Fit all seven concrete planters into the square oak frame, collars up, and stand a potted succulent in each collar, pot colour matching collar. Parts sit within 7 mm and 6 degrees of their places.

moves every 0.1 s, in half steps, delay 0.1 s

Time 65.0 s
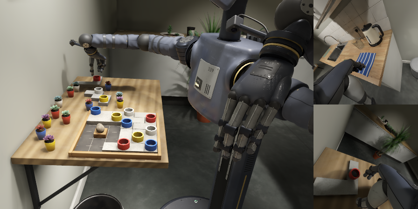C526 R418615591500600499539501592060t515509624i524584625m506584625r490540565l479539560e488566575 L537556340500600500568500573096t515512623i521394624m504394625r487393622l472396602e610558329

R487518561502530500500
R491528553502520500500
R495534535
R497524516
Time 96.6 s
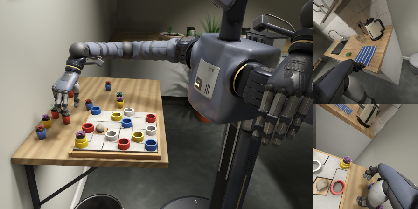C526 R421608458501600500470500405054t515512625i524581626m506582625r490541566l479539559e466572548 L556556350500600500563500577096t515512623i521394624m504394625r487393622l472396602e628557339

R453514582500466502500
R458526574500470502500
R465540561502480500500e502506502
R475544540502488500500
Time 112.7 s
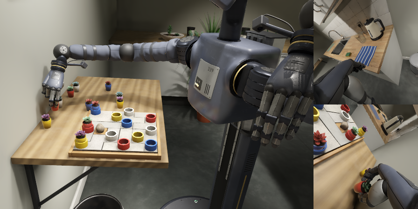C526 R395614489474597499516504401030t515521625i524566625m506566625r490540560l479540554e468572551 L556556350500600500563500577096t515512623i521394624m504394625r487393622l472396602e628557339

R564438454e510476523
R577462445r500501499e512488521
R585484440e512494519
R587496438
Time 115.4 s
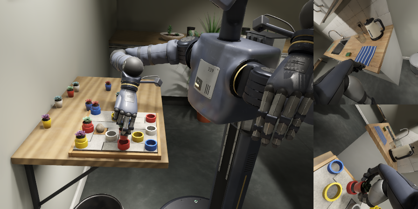C526 R477613431475597499516504401029t515521625i524566625m506566625r490541559l478540553e460578530 L556556350500600500563500577096t515512623i521394624m504394625r487393622l472396602e628557339

hold
hold
R500510500
R500522498502500498500
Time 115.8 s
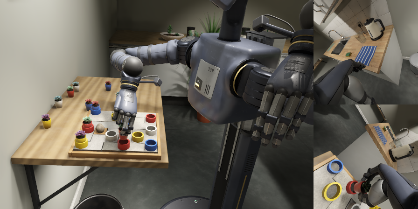C526 R477614431475597499516504401029t515521625i524566625m506566625r490541559l478540553e461578530 L556556350500600500563500577096t515512623i521394624m504394625r487393622l472396602e628557339

R500532498
R502534498e504514502
R502528500e503508506
R500520502
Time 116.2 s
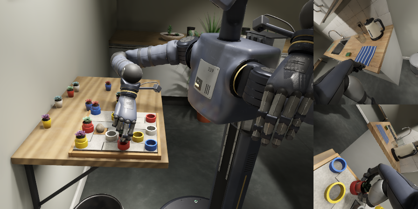C526 R477621431476597500516504401029t515521625i524566625m506566625r490541559l478540553e461581530 L556556350500600500563500577096t515512623i521394624m504394625r487393622l472396602e628557339

hold
R500502500
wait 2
R500502500t500504500i499498500m500499500
Rt500501500i500500501m500499500
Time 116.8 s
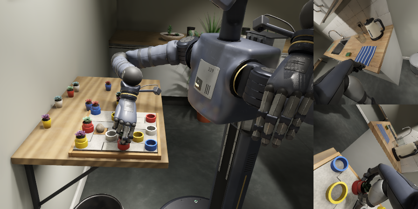C526 R477622431476597500516504401030t515521625i524566625m506566625r490541559l478540553e462582531 L556556350500600500563500577096t515512623i521394624m504394625r487393622l472396602e628557339

R500504500t500499500i500502500m500502500
Rt500497500i500503500m500503500
Rt500496500i500505500m500504500
Rt500494500i500511500m500508500r500500502l500500502
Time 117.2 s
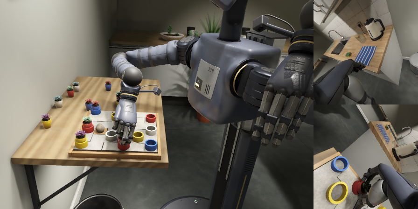C526 R477622431476597500516504401034t515519625i524567626m506569626r490541559l478540553e462582531 L556556350500600500563500577096t515512623i521394624m504394625r487393622l472396602e628557339

R500500500t500502500i500506500m500502500r500499503
R498484500t500496499i500511499m500508499r500498503l500500503
R496462502m500508500r500498503l500500503
R483444510i500506500r500500502l500500502
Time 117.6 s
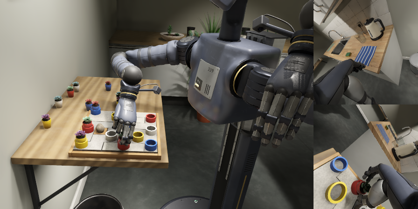C526 R476618431476597500516504401049t515514624i524580625m506578625r490539562l478540556e461580530 L556556350500600500563500577096t515512623i521394624m504394625r487393622l472396602e628557339

R463436517500498500500r500500502l500500502
R440448527500496500500m500501500r500500502
R419472537502494500500r500500502
R409488542502494500500r500501502l501499502
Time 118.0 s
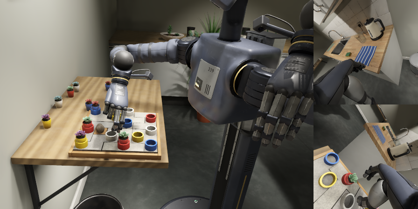C526 R464608436475597500519505402054t515513624i524582625m506581626r490539565l478540558e462573538 L556556350500600500563500577096t515512623i521394624m504394625r487393622l472396602e628557339

R408498544502494500500
R408500544502494500500l500499501
R408500544502492502500
R407500542502492502500
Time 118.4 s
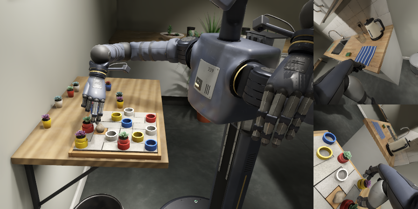C526 R443607446475597500524506403054t515513624i524582625m506581625r490540566l478539560e464572544 L556556350500600500563500577096t515512623i521394624m504394625r487393622l472396602e628557339

R407500542502494502500l501500500
R408500544502494502500
R410500544502492502500
R409500542502492500500e493490487
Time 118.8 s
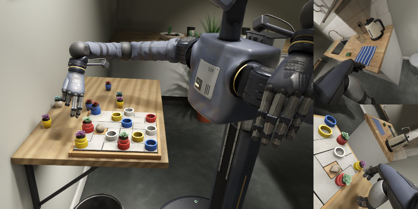C526 R423608455475597500529507405054t515512624i524582625m506581625r490540566l479539560e464572544 L556556350500600500563500577096t515512623i521394624m504394625r487393622l472396602e628557339

R407500542502494502500
R407502542502494502500
R409506542502492502500
R421522537
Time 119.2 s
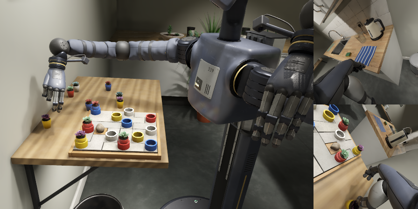C526 R402608464475597499535508407054t515512624i524582625m506581625r490540566l479539560e461570537 L556556350500600500563500577096t515512623i521394624m504394625r487393622l472396602e628557339

R435542532502498502500
R458548522
R481544510
R494528503500500502500
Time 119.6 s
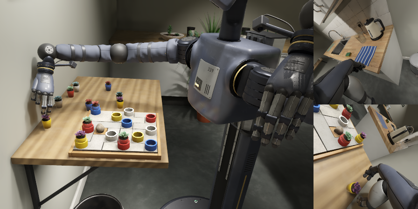C526 R393616469475597500536509407054t515512624i524582625m506581625r490540566l479539560e459572531 L556556350500600500563500577096t515512623i521394624m504394625r487393622l472396602e628557339

R500510500
hold
hold
R500518500t500502501i499498500m500498500
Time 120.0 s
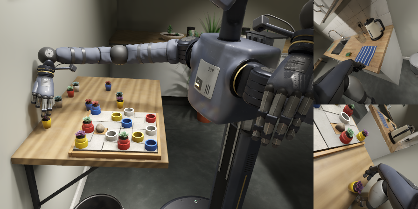C526 R392619469474597500536509407054t515512624i524582625m506581625r490540566l479539560e460573531 L556556350500600500563500577096t515512623i521394624m504394625r487393622l472396602e628557339

R500534500t500505501i499495500m500495500
R500538500t500505500i500495500m500495500
R500534500t500505500i500495500m500495500
R502528500t500504500i500495500m500495500
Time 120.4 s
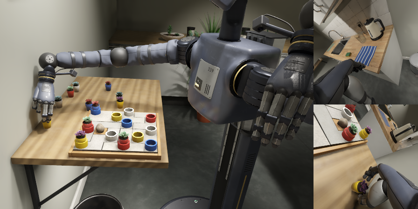C526 R392627469474597500536509407044t515517624i524577626m506576625r490540566l479539560e460577530 L556556350500600500563500577096t515512623i521394624m504394625r487393622l472396602e628557339

R502518500t500504500i500495500m500495500
Rt500504500i500495500m500495500
R500502500t500505500i500495500m500495500
Rt500505500i500494500m500495500
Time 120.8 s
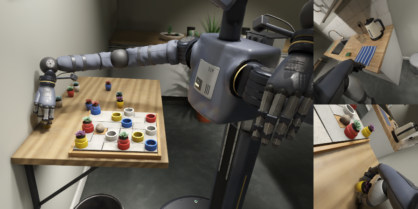C526 R393629469474597500536509407034t515521625i524571626m506571625r490540566l479539560e460578530 L556556350500600500563500577096t515512623i521394624m504394625r487393622l472396602e628557339

Rt500502500i500494500m500497500
Rt500503499i500499499
Rt501508498i500498499m500497498r500500498l500500498
R500496502t501509498r500500497
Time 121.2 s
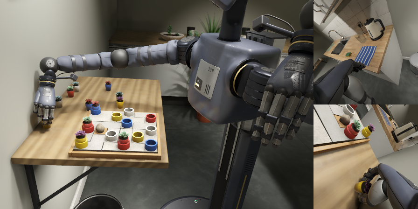C526 R393629469474597500536509407031t515522624i524569625m506569626r490540566l479539559e460578530 L556556350500600500563500577096t515512623i521394624m504394625r487393622l472396602e628557339

R502480502i499497500l500500497e497484506
R506458501i499496499m500496499r500500497
R518438502r500500497l501500498
R537426505r500500497l501501498
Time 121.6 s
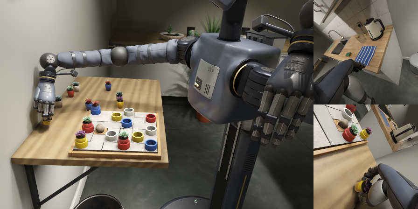C526 R394621469474597500536509407030t515523624i524569625m506569625r490540562l479539556e460574533 L556556350500600500563500577096t515512623i521394624m504394625r487393622l472396602e628557339

R559434511
R580450515r500501498l500500498
R592472516e535492575
R598486515r499501498l500501498e539492573
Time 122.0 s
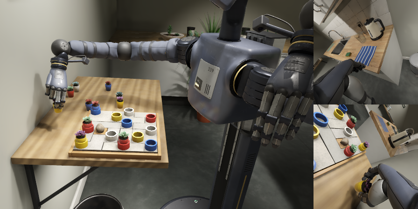C526 R408610472473596500536510407030t515523624i524569625m506569625r491541560l479540554e464572544 L556556350500600500563500577096t515512623i521394624m504394625r487393622l472396602e628557339

R600496515e542494569
R602500515e544496562
R602502517e545494558
R600502517e545488554
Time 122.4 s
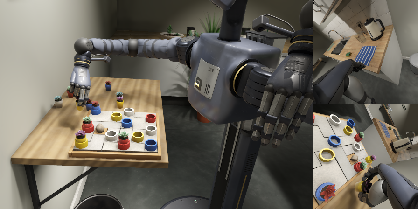C526 R433609476473596500536510407030t515523624i524569625m506569625r490541558l479541553e476570563 L556556350500600500563500577096t515512623i521394624m504394625r487393622l472396602e628557339

R600502515
R598502515
R592506514
R581510513
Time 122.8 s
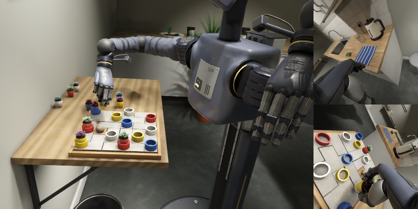C526 R454610480473596500536509407030t515523624i524569625m506569625r490541558l479541553e486567574 L556556350500600500563500577096t515512623i521394624m504394625r487393622l472396602e627557339

R559516511
R537518507
R516512503
hold
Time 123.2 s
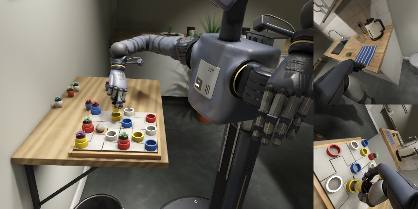C526 R463613482474596500536509407030t515523624i524569625m506569625r490541558l479541553e490566577 L556556350500600500563500577096t515512623i521394624m504394625r487393622l472396602e628557339

R500500500500500498500
hold
hold
R500512500
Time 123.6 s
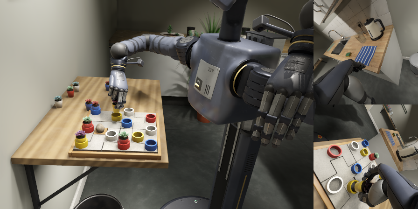C526 R463613482475597500536509407030t515523624i524569625m506569625r490541558l479541553e490566577 L556556350500600500563500577096t515512623i521394624m504394625r487393622l472396602e628557339

R502524500498500500500
R502532500
R500534502
R500528500
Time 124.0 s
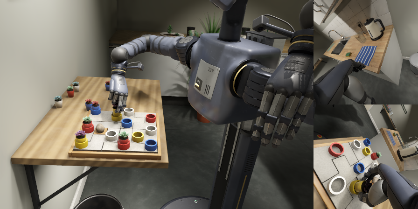C526 R464619482475597499536508407030t515523624i524569625m506569625r490541558l479541553e491567578 L556556350500600500563500577096t515512623i521394624m504394625r487393622l472396602e628557339

R500520500
R500510500
hold
hold
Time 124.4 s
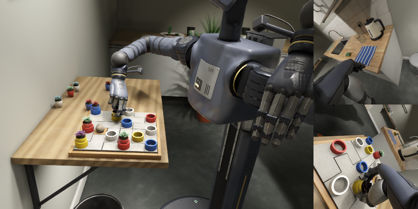C526 R464622482475597499536508407030t515523624i524568625m506569625r490541558l479541553e491568578 L556556350500600500563500577096t515512623i521394624m504394625r487393622l472396602e628557339

R500500500t500505499i500497499m500497499r500501500
R500502500t500502500i500499500m500499500r500501500
Rt500499500i500501500m500501500r500499500
Rt500498500i500503500m500502500r500499500
Rt500497500i500504500m500504500
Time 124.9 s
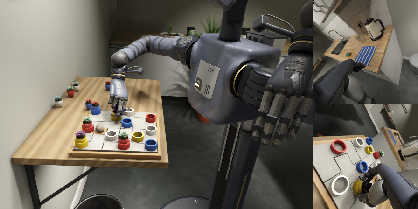C526 R464622482475597499536508407033t515522624i524569625m506570625r490541558l479541553e491568578 L556556350500600500563500577096t515512623i521394624m504394625r487393622l472396602e628557339

Rt500496500i500505500m500505500
Rt500499500i500502500m500502500r500500503l500499502
R500484500t500493500i500509500m500509500r500500504
R500460500l500499505
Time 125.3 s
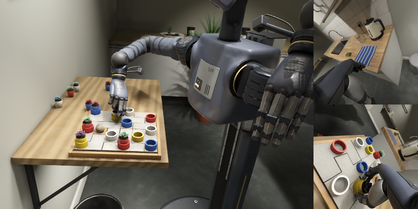C526 R464621482475597499536508407042t515518624i524575625m507575626r490541561l478540554e491568578 L556556350500600500563500577096t515512623i521394624m504394625r487393622l472396602e628557339

R497438510r500500502
R492426527500498498500i500502500r500500502l501499504
R487436553500496496500r500500502l500500502
R479456578501496494500r500500502
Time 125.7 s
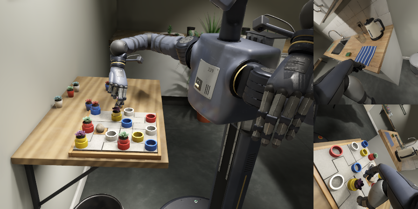C526 R462607488476597498537508407054t515513624i524581625m507582625r490541564l479539559e495563581 L556556350500600500563500577096t515512623i521394624m504394625r487393622l472396602e628557339

R474478595501494492500r500500502l500500501
R473494601501494492500
R473500601501494492500
R473500599501494492500
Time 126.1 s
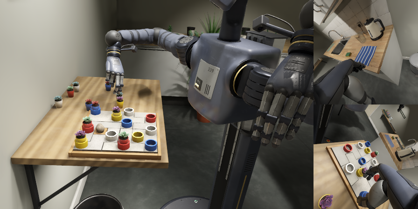C526 R456604509482598498542506409054t515512624i524581625m507582625r490541565l478539560e506557587 L556556350500600500563500577096t515512623i521394624m504394625r487393622l472396602e628557339

R473500599501492492500
R473500601503492492500
R473500601503494492500
R471500601503494492500
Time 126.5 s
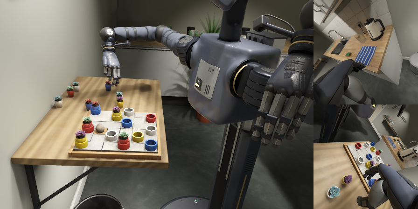C526 R450604531488599497547503412054t515512624i524581625m507582625r490541565l478539560e510555588 L556556350500600500563500577096t515512623i521394624m504394625r487393622l472396602e628557339

R471502601503494492500
R473502599503494492500
R473500599503492492500
R473500599503492492500
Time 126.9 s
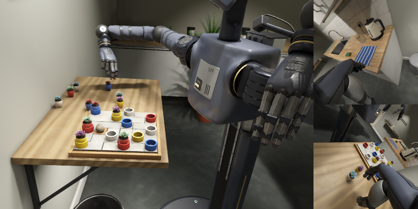C526 R444604554494600498551501414054t515512624i524581625m507582625r490541565l478539560e507557587 L556556350500600500563500577096t515512623i521394624m504394625r487393622l472396602e628557339

R471508599503494494500
R471516597505494493500
R477536578505494493500e456518480
R485560554e466512483
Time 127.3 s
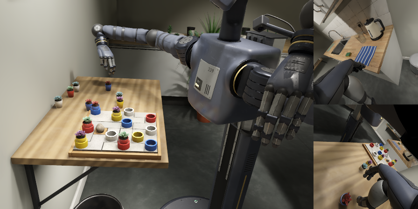C526 R439608574500600499555499417054t515512624i524581625m507582625r490541566l478539560e498562582 L556556350500600500563500577096t515512623i521394624m504394625r487393622l472396602e628557339

R491562531
R497552512
R498530502
R498510498
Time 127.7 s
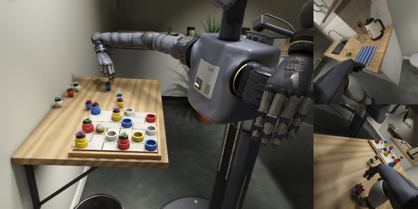C526 R437619578500600500555500417054t515512624i524581625m507582625r490541566l478539560e495563581 L556556350500600500563500577096t515512623i521394624m504394625r487393622l472396602e628557339

hold
R500500500
Rt500502500i500498500m500498500
R500512500t500505500i500495500m500495500
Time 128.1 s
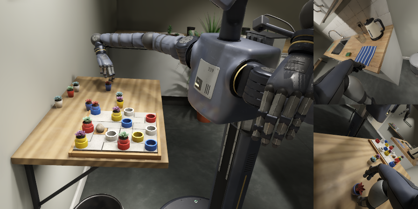C526 R437619578500600500555500417053t515513624i524581625m507581625r490541566l478539560e495564581 L556556350500600500563500577096t515512623i521394624m504394625r487393622l472396602e628557339

R500528498i500495500m500495500
R500536496t500505500i500495500m500495500
R500536498t500504500i500495500m500495500
R500530500t500504500i500495500m500495500
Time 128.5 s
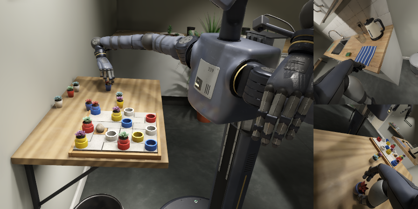C526 R437626578500600500555500417041t515518624i524575625m507575626r490541566l478539560e494566580 L556556350500600500563500577096t515512623i521394624m504394625r487393622l472396602e628557339

R500522500t500504500i500495500m500495500
R502510500t500504500i500495500m500495500
Rt500504500i500495500m500495500
R500500500t500504500i500495500m500494500
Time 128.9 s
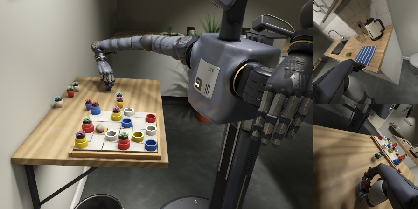C526 R437629578500600500555500417032t515522625i524569625m506569626r490541566l478539560e494566580 L556556350500600500563500577096t515512623i521394624m504394625r487393622l472396602e628557339

Rt500499500i500495500m500500499
Rt500505499i500499500m500498499
Rt501508498i499499499m500497498r500500497l501500497
Rt501507499i499500500m500498500
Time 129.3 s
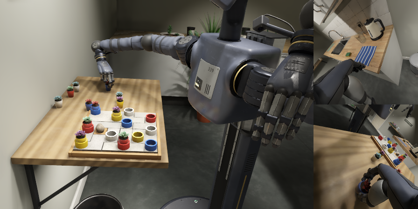C526 R437629578500600500555500417030t515522624i524567626m507568625r490541565l479539559e494566580 L556556350500600500563500577096t515512623i521394624m504394625r487393622l472396602e628557339

R500484500i499498499m500497499r500500497
R500464500r500500497l500500498
R502438500t500505499i500496499m500496499r500501498
R502418498
